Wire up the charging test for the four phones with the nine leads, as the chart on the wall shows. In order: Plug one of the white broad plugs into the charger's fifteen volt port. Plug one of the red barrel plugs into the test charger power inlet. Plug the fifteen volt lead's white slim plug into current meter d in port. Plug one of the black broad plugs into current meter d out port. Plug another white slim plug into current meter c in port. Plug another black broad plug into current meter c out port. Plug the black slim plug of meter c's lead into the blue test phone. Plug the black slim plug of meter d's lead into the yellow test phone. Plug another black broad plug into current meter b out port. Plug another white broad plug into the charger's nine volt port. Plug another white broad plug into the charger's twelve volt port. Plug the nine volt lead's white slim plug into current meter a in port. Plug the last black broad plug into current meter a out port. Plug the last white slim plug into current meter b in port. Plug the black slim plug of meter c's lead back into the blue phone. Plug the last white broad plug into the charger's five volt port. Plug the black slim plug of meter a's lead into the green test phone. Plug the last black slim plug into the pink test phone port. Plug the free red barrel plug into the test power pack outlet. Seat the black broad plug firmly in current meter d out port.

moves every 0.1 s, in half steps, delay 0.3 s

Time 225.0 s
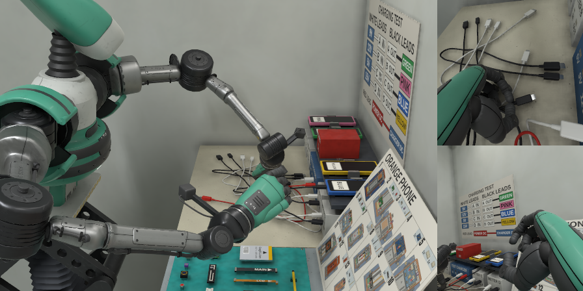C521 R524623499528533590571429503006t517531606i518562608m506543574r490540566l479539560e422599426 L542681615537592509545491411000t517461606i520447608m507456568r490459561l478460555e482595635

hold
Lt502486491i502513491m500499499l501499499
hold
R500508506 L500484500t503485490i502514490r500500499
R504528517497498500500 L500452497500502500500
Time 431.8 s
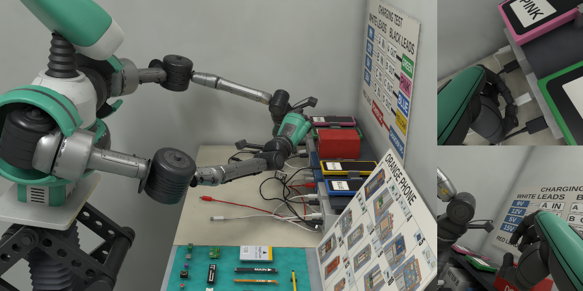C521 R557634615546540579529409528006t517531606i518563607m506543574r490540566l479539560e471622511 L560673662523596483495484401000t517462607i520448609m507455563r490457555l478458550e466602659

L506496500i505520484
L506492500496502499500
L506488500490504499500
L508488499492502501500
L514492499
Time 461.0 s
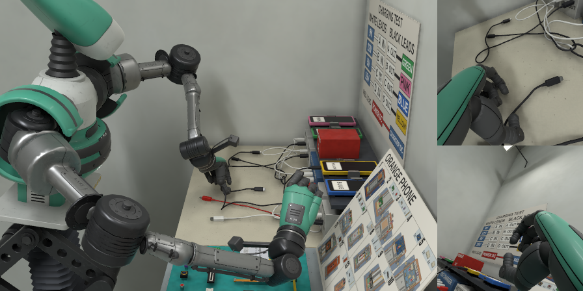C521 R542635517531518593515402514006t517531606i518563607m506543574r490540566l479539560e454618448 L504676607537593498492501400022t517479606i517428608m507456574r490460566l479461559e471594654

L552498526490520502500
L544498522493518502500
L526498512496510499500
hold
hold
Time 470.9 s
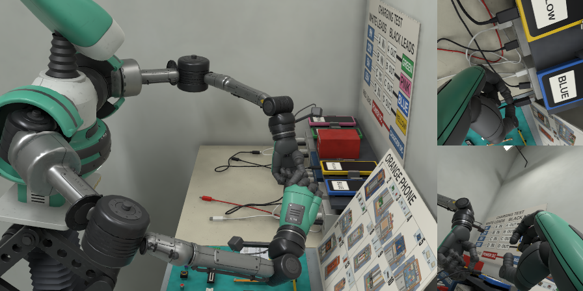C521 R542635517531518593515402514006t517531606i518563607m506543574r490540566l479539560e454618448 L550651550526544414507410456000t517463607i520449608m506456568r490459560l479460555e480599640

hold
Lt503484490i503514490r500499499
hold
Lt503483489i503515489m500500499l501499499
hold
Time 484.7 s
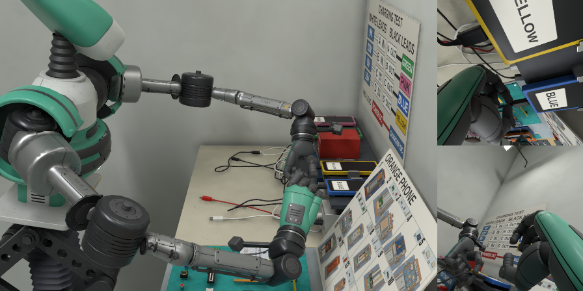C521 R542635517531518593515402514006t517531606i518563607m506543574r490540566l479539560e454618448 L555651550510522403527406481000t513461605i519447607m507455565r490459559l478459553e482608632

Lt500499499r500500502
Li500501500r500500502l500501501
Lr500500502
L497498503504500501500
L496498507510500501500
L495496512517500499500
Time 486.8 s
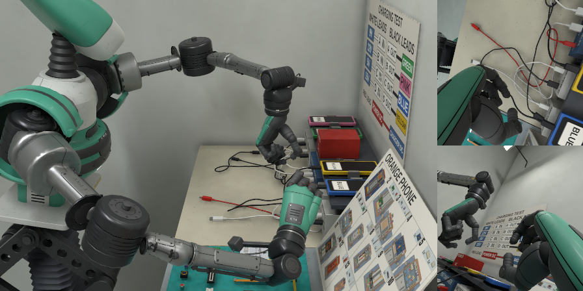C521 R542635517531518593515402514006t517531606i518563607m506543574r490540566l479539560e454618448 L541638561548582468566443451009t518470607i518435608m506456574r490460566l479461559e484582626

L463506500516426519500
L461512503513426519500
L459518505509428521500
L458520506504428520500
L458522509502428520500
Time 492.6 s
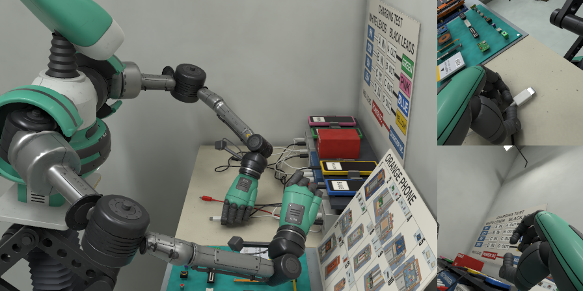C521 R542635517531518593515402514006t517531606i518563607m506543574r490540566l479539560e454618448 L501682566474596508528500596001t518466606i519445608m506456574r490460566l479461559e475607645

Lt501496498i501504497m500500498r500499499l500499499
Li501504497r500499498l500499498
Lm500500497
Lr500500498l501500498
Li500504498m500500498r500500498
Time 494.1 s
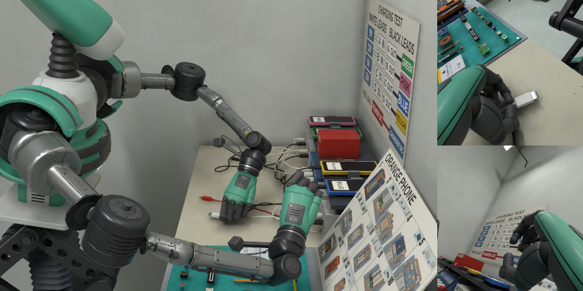C521 R542635517531518593515402514006t517531606i518563607m506543574r490540566l479539560e454618448 L500679566474596508528500596000t517464606i520449608m506456568r490459561l478460555e475605647

Lt501492496i500508495m500499498r499499498l500499498
hold
Lt501491495i500508495m500499498r500499498
L499498504500504500500t501490495i500509494m500500498l500500499
L495494515502520501500
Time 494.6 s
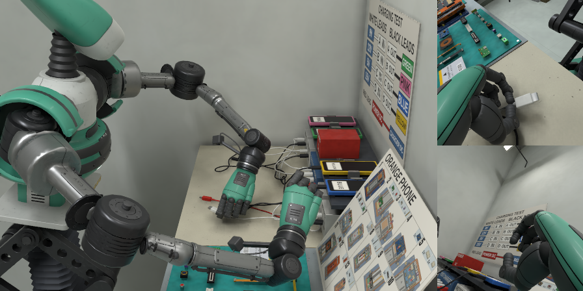C521 R542635517531518593515402514006t517531606i518563607m506543574r490540566l479539560e454618448 L499678566474596508528500596000t517463606i521450608m506456566r490458559l479459554e475605647

L491488529503536503500m500500498r500499498l500500498
L486484541504552501500t502488494i502510493
L486482551506564502500t502487493i502511492
L492482556506568502500i503512492e517482477
L502484557507568501500t502486492i502513491m500500501r500500501l500500501
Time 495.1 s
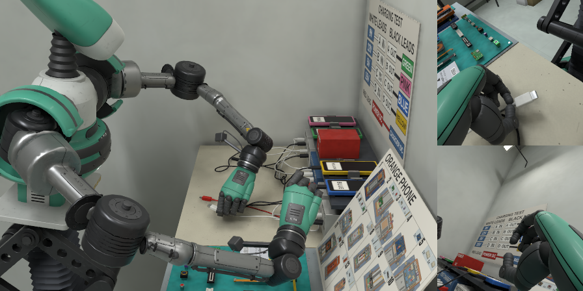C521 R542635517531518593515402514006t517531606i518563607m506543574r490540566l479539560e454618448 L498677570474596512541499591000t517463606i519450608m506455564r490457557l478459552e475605646

L512486557506568500500r500501501
L516488558506570500500t503485491i503514490m500500502
L517490560506570500500t503484491r499501501l501500501
L520490562506570500500t503484490i503515489
L526488562504568501500t503483490
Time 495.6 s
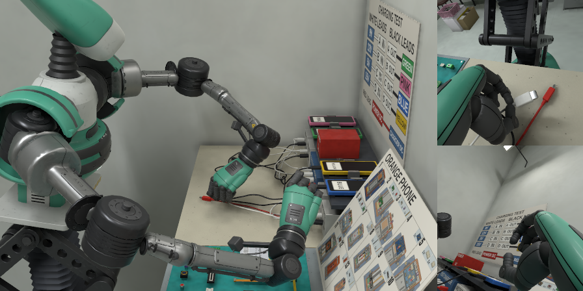C521 R542635517531518593515402514006t517531606i518563607m506543574r490540566l479539560e454618448 L498673585487595528585496552000t517463607i520450608m506455563r490457557l478459551e479601641

L533486560503568500500t503483489i504516488e503464497
L539484559503568500500e500454500
L540484558503564500500t503481488i504517487e495466509
L532488546501550498500e492478512
L522492532501536498500t503480487i504518485m500500499r500499499l500500499
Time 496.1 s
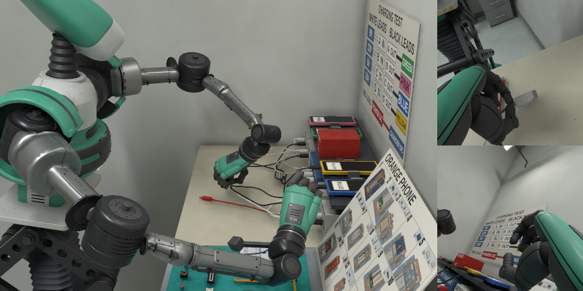C521 R542635517531518593515402514006t517531606i518563607m506543574r490540566l479539560e454618448 L505670601508594532600495491000t517463607i519449608m506455565r490458558l478459552e480596640

L511494518501520498500
Lt503484490i504515488m500500498r500499498
Lt502488493i502511492m500499498r500499498l500499499
Lt502489494i502510493
hold
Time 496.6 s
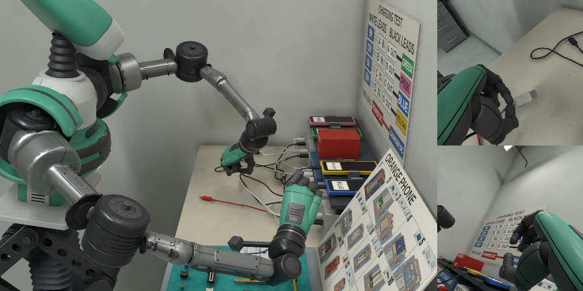C521 R542635517531518593515402514006t517531606i518563607m506543574r490540566l479539560e454618448 L513667611520594527588495453000t517463607i519449608m506455564r490457557l478459552e478590642

R500496506 L505498504500504500500
R504486529497502500500 L517494517500518500500
R509476557494506500500 L531490534500534500500
R514470585492508501500 L543488548500550500500
R515470602492508501500 L551486557500560500500i502511492
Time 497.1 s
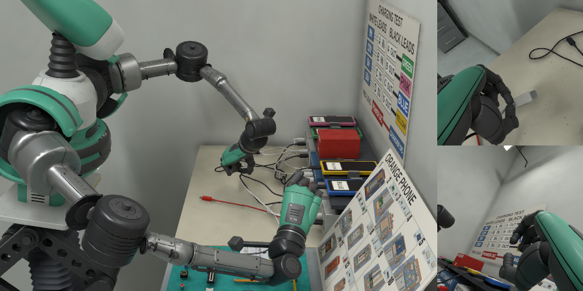C521 R542635517531519593515402514006t517531606i518563607m506543574r490540566l479539560e454618448 L514667611521594527587495452000t517463607i519449608m506454562r490457555l478458551e478590642

R519476611492506501500 L557484562503564500500t503486492i503513491m500501501
R523486612490504499500 L560488559503566500500t503484491i503515489
R525492609491504498500 L566498552504566501500t503482489i504516487
R525496600491504498500 L572510545504564501500t503480487i504518485
R520500581493504499500 L577524539507560501500t504479486i505519484e486516520
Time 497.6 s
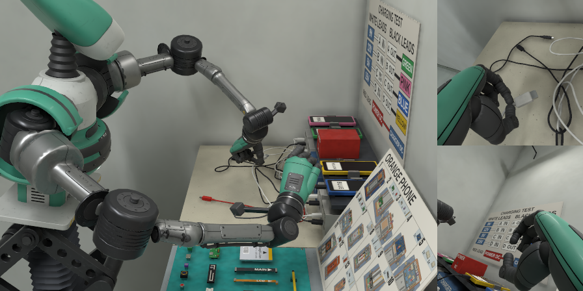C521 R546629539536525590517403520006t517531606i518563607m506543574r490540566l479539560e459617453 L526664624531594515557495418000t517463607i519449608m506455562r490457555l478458551e473586649

R516500556496502499500 L576530531506554500500
R508500528 L561534518504534498500
L544530506503514497500
L523518498501504498500
L507506498
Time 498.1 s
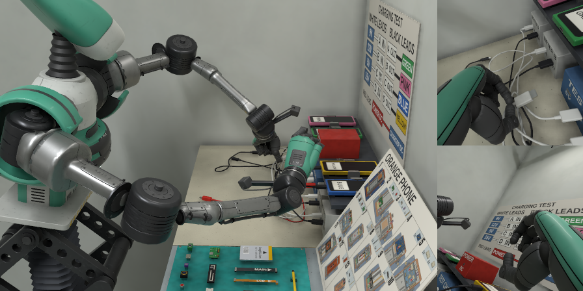C521 R552628563538530587516405526006t517531606i518563607m506543574r490540566l479539560e467618467 L545669634533594501504499400000t517463607i519449608m506455563r490457555l478458551e470588655

Lt503481488i504518486
Lt502485491i503514489m500499499
L500500500500500503500t502489494i502510493l500500499
L508500499502500520500
L518502497501500533500l501500500
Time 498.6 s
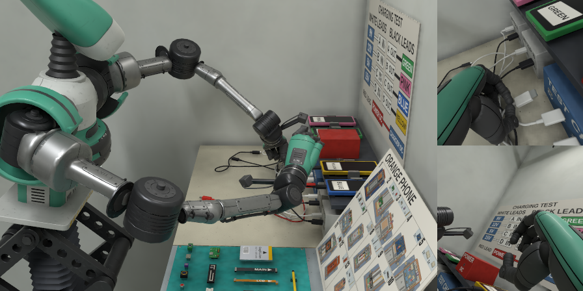C521 R552628564538530587516405526006t517531606i518563607m506543574r490540566l479539560e467618467 L551673635534594500498500400000t517463607i519449608m506455563r490457555l478458551e472590652

L521502497501500530500
L515502497502500520500
L510498498501500508500
hold
L499500502500500500500
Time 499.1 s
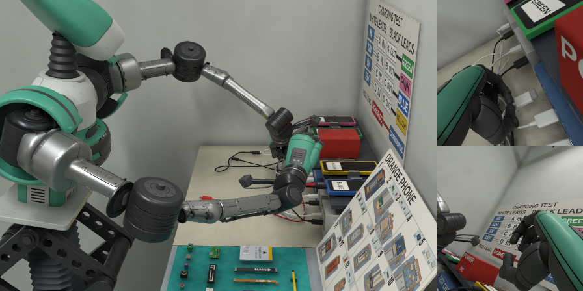C521 R552628564539530587516405526006t517531606i518563607m506543574r490540566l479539560e467618467 L553674635517599501498501400000t517463607i520449608m506454562r490456555l478458550e477591645

hold
hold
L500498503500500506500
L500498503501500508500
L504498501500500506500
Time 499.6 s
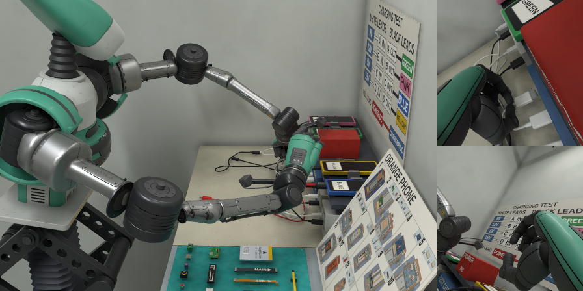C521 R552628564539530587516405526006t517531606i518563607m506543574r490540566l479539560e467618467 L554674635512599501498501400000t517463607i520449608m506454562r490456555l478458550e478592643

L507498501500500503500
L506498500
L506500500
L506500500
L507498498
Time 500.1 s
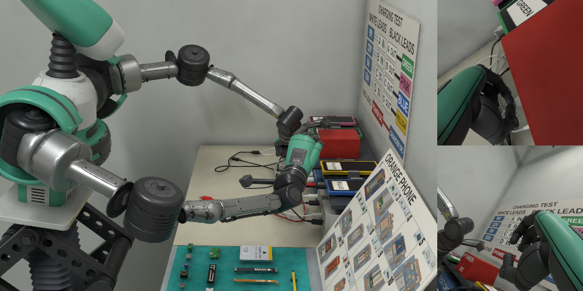C521 R552628564539530587516405526006t517531606i518563607m506543574r490540566l479539560e467618467 L555673635508600501498501400000t517463607i520449608m506454562r490456555l478458550e479592641

L508498497500498500500i502511492m500500501
L508498497500496500500t503486492i503513490
Lt503484491i503515489
Lt504482489i504516487
Lt504480487i504518485
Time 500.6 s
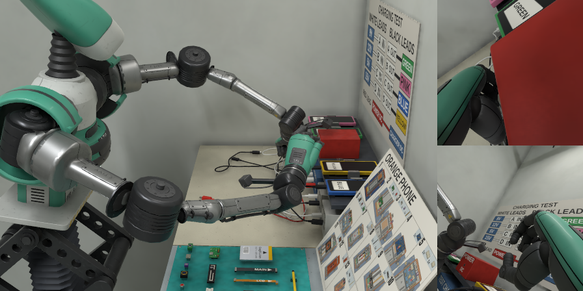C521 R552628564539530587516405526006t517531606i518563607m506543574r490540566l479539560e467618467 L556673635507600501499501400000t516463607i519449608m506454562r490456555l478458550e480593639

Lt504479485i505520483
L506496500
L504492498500496500500
L504488498500494500500
L508492499
L513496498500498497500
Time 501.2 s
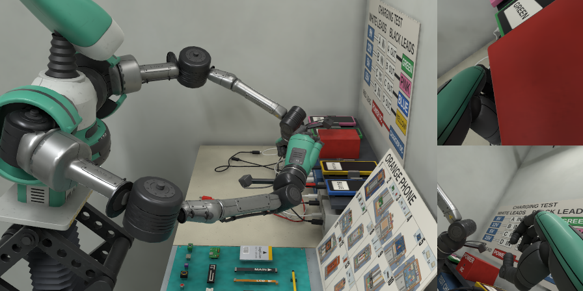C521 R552628564539530587516405526006t517531606i518563607m506543574r490540566l479539560e467618467 L557673635507600501500501400000t516462607i519449609m506454563r490456555l478458550e480593639

L515498497500498497500
L517496499
L518496497500498500500
L518498497
L515500497
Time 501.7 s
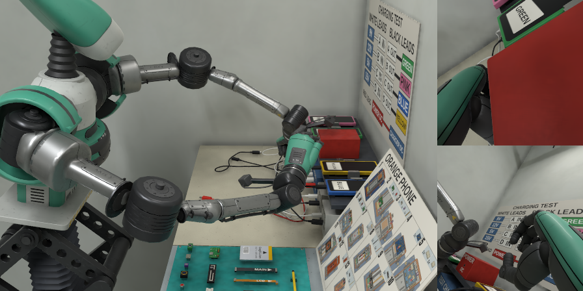C521 R552628564539530587516405526006t517531606i518563607m506543574r490540566l479539560e467618467 L557672635508600502503502400000t515462607i519449609m506454563r490456555l478458550e481594637

L510498498
L501496498
L494498500
L494498500
Lt505481487i504518485
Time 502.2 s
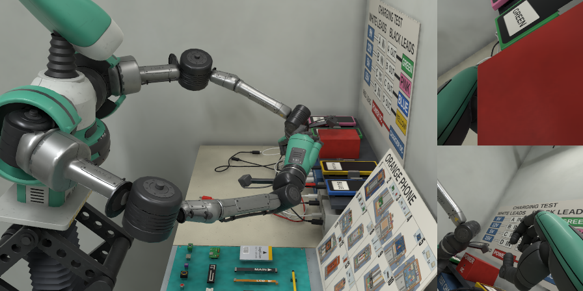C521 R552628564539530587516405526006t517531606i518563607m506543574r490540566l479539560e467618467 L558672634507600502504502400000t515462606i519449608m506454563r490456555l478458550e482594635

Lt504485491i503515489m500500499
Lt504488494i503512492
Lt504488493i503512491
Lt503492495i501506494m500501503r500501502l501501502
Lt502500499i500495498m500503506r500502506l502503504
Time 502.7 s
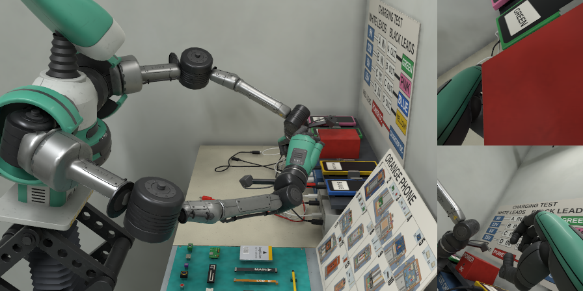C521 R552628564539530587516405526006t517531606i518563607m506543574r490540566l479539560e468618467 L558672634508600502504502400000t515462607i519449609m506454562r490456555l478458550e481593637

Lt502506501i499489499m500503508r500504507l501504506
Lt502507502i499489500m500501509r500502508l501502507
L499500502t501506500r500501505l500500505
Lt500502499m500499504
Lr500500501
Lr500500501
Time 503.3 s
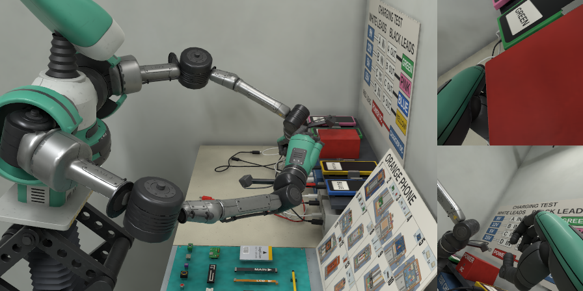C521 R552628564538530587516405526006t517531606i518563607m506543574r490540566l479539560e467618467 L558672635507600502504502400002t518467607i518440607m506458570r490460563l479462556e481593637

Li500501500
L494492500
L475472502
L454454505498494499500
L439460516498472496500
L434476525500450494500
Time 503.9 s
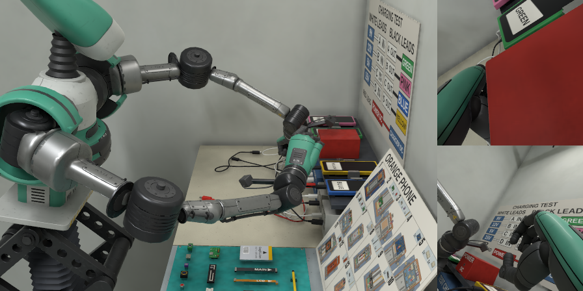C521 R552628564538530587516405526006t517531606i518563607m506543574r490540566l479539560e467618467 L557672635508600502504502400006t518469606i518438608m506457574r490460566l479461559e481593637

L445492527500436494500
L458498527501430493500
L465500528501426493500e501506498
L465498528502426491500
L465498528504426493500
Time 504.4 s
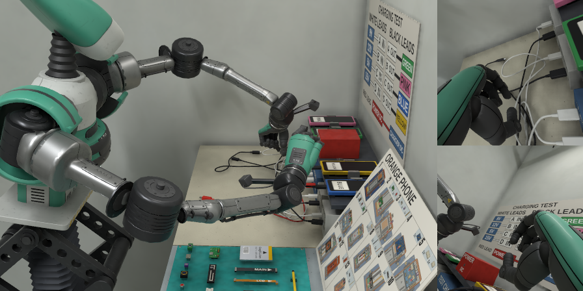C521 R552628564538530587516405526006t517531606i518563607m506543574r490540566l479539560e467618467 L543664639511599504535500406006t518469606i518438608m506457574r490460566l479461559e475588647

L467500530505426494500
L467500530505426494500
L468498528507428495500
L468500528508428497500
L468500528508428497500
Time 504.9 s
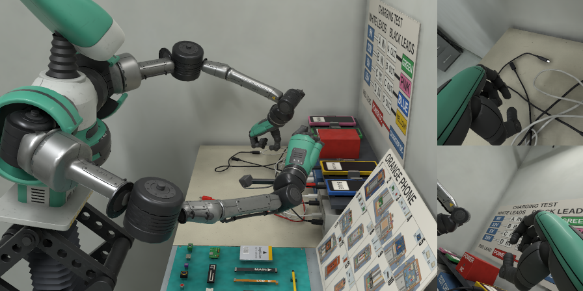C521 R552628564538530587516405526006t517531606i518563607m506543574r490540566l479539560e467618467 L534664647512598516586497449006t518469606i518438608m506457574r490460566l479461559e475591648

L470500529508426497500
L470500529508426499500
L470504529507428501500
L471512531509428502500
L471536531509428502500
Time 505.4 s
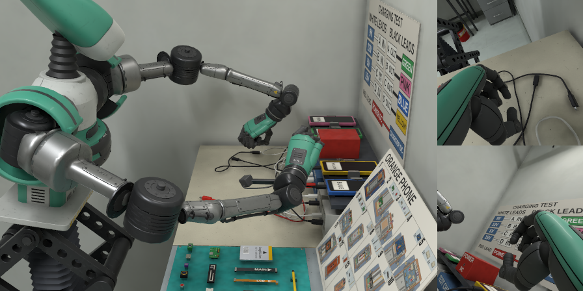C521 R552628564539530587516405526006t517531606i518563607m506543574r490540566l479539560e467618467 L526664655501596528599494514006t518469606i518438608m506457574r490460566l479461559e473594651

L472556529509432502500
L478556526506446502500
L486544517504462501500
L492524506502480501500
hold
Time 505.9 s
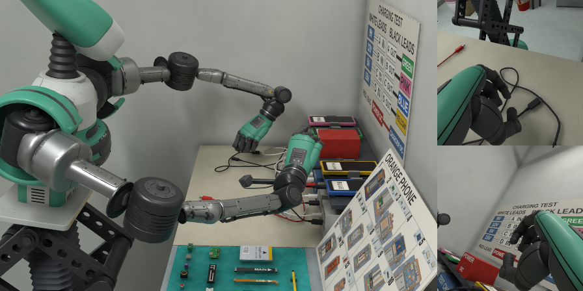C521 R552628564539530587516405526006t517531606i518563607m506543574r490540566l479539560e467618467 L517671663479593530569492572006t518469606i518438608m506457574r490460566l479461559e470601655

hold
hold
L499508507487498494500
L499518510475496489500
L498522509481498492500
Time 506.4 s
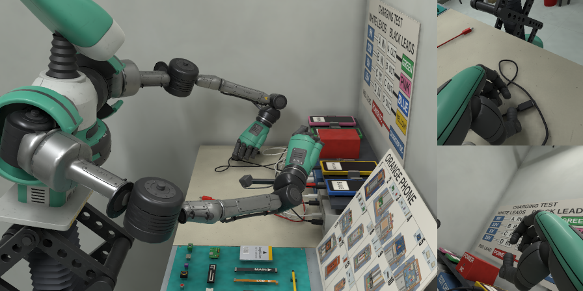C521 R552628564539530587516405526006t517531606i518563607m506543574r490540566l479539560e467618467 L515677665473592527555492583006t518469606i518438608m506457574r490460566l479461559e469605655

L499518502
L498514499
L501510498500500500500
hold
hold
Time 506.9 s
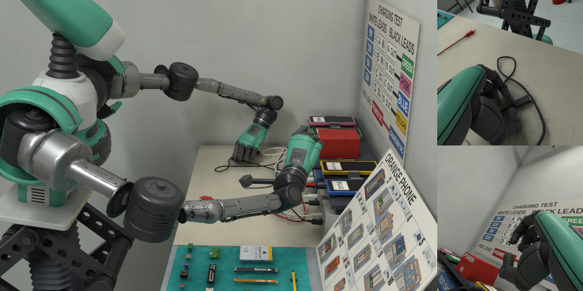C521 R552628564539530587516405526006t517531606i518563607m506543574r490540566l479539560e467618467 L515681667477596515553499585006t518469606i518438608m506457574r490460566l479461559e469608654

hold
L499502502
L499504502
hold
hold
Lt500498501i500502501
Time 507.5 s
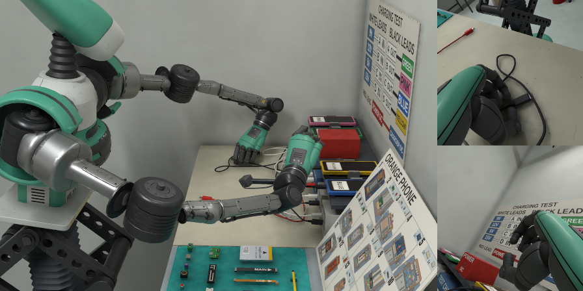C521 R552628564539530587516405526006t517531606i518563607m506543574r490540566l479539560e467618467 L515682666478596515553499585006t518468606i518438608m506457574r490460566l479461559e470609653

Lt500495500i500504500
Li500505500
Li501505500
Li501504500
Li500504501
Lt500499501i500504501
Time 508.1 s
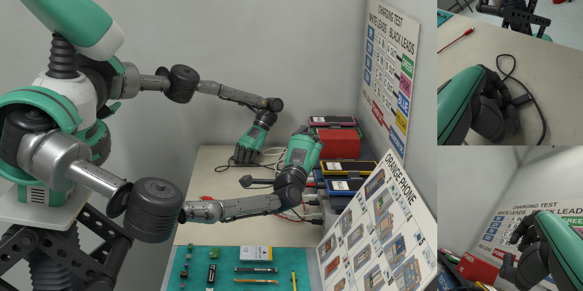C521 R552628564539530587516405526006t517531606i518563607m506543574r490540566l479539560e467618467 L515682666478596515553499585000t518465606i518442607m506457574r490460566l479461559e470609653

Lt500498501i500504501
Lt500501500i500499500
Lt500496498i501504498m500500499r500500499
Lm500500498r500500498l500500499
Ll500500498
Lm500500498r500500498
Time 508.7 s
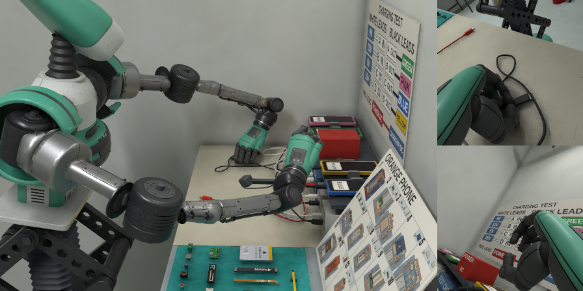C521 R552628563539530587516405526006t517531606i518563607m506543574r490540566l479539560e467618467 L515682666478596515553499585000t518463606i519447608m506457574r490460566l479461559e470609653

Lt500496498i500504498m500500498r500499498
hold
Lt500494497i501506497m500500498r500499498l500500499
hold
L500502500
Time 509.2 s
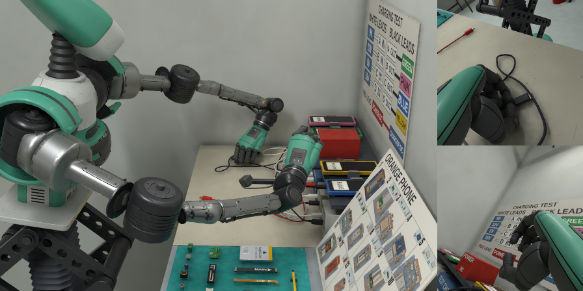C521 R552628564539530587516405526006t517531606i518563607m506543574r490540566l479539560e467618467 L515682666478596515553499585000t518463606i519447607m507457571r490460563l479461557e470609652

L505500497t500493496i501507496m500500499r500500499l500499499
L512496492t500492496i501508496
L515494489
L515490489t501490495i502509495m500500498r500500499l501500498
L513480490m500500497r500499497l501499498
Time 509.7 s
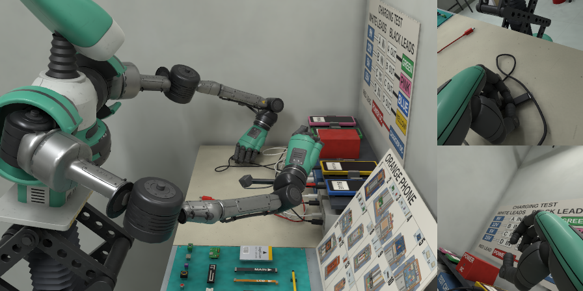C521 R552628564539530587516405526006t517531606i518563607m506543574r490540566l479539560e468618467 L515682666478596515553499585000t518463606i519448607m507457569r490459562l478460556e470609652

L512474492m500500497l501499498
L507482495m500500497r500499497l500499498
Ll500500498
L500498500
Lm500499498r500499498l500499498
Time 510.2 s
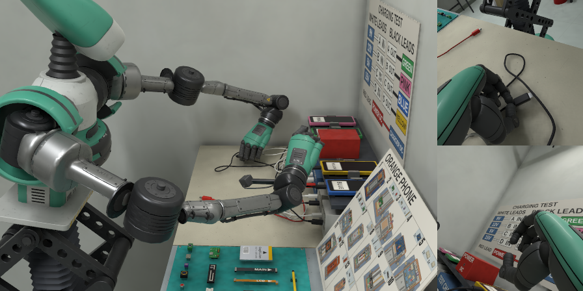C521 R552628564539530587516405526006t517531606i518563607m506543574r490540566l479539560e468618467 L519679664477596515553499585000t518462606i519448608m507456566r490458559l479459554e474609647

hold
hold
hold
hold
hold
